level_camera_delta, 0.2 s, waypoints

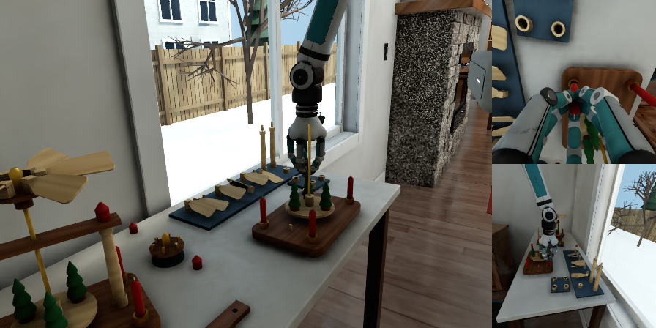R 152 320 906, 0 100 0, 4 0 -100, 9, tips 0 -12 147, 12 -4 147, 8 10 147, -7 10 147, -12 -4 147. Base. Camera 423, -2 31 95, 100 5 0

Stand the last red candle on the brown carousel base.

R499509500500500500491t501511494i491503495m491487491r508488493l515504491
